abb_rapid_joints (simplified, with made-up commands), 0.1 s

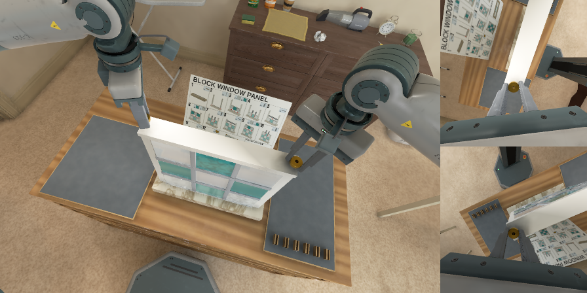R joints 120 44 -94 109 -64 99 -83, 525 -222 437, 0 0 -100, 52 86 0, 29. L joints 111 37 -80 109 -66 105 -166, 514 163 448, 0 0 -100, -89 -46 0, 29. Torso joints 795. Base. Camera 257 -59 878, 49 5 -87, 27 -96 10
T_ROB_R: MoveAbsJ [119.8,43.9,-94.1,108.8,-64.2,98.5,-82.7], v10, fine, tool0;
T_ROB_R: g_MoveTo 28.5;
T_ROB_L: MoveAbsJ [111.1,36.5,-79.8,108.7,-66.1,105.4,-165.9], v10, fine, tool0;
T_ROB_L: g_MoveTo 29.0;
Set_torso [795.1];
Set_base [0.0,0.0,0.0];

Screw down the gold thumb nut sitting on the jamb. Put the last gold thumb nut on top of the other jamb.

T_ROB_R: MoveAbsJ [123.8,43.7,-99.5,108.9,-62.6,95.4,-49.3], v300, fine, tool0;
T_ROB_R: g_MoveTo 22.5;
T_ROB_L: MoveAbsJ [110.7,36.6,-79.9,109.1,-66.5,105.0,-165.7], v30, fine, tool0;
T_ROB_L: g_MoveTo 0.0;
